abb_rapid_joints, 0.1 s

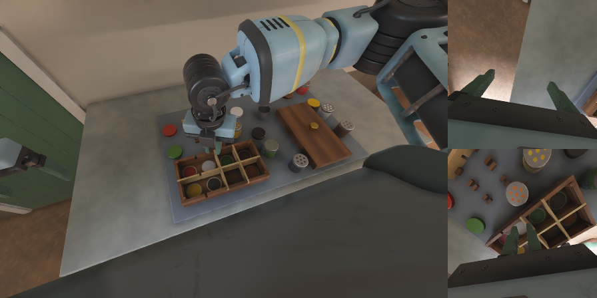R joints 130 26 -102 113 -87 79 -66, 434 -70 84, 0 0 -100, -46 -89 0, 18. L joints -3 134 20 116 116 -56 39, 455 337 119, -1 0 -100, 0 -100 0, 110. Torso joints 337. Base. Head -19 58. Camera 202 -22 462, 50 -17 -85, -32 -95 0
T_ROB_R: MoveAbsJ [130.1,25.7,-101.9,113.5,-86.5,79.5,-66.1], vmax, fine, tool0;
T_ROB_R: g_MoveTo 18.0;
T_ROB_L: MoveAbsJ [-3.3,134.5,19.7,116.1,116.4,-56.2,39.2], vmax, fine, tool0;
T_ROB_L: g_MoveTo 110.0;
Set_torso [336.5];
Set_base [0.0,0.0,0.0];
Set_head [-18.9,58.2];

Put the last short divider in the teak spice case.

T_ROB_R: MoveAbsJ [129.5,23.3,-102.4,103.8,-85.3,79.3,-59.0], vmax, fine, tool0;
T_ROB_L: MoveAbsJ [-3.8,134.5,19.7,116.0,116.3,-55.8,39.3], vmax, fine, tool0;
Set_torso [338.9];
Set_base [-0.1,-0.2,0.0];
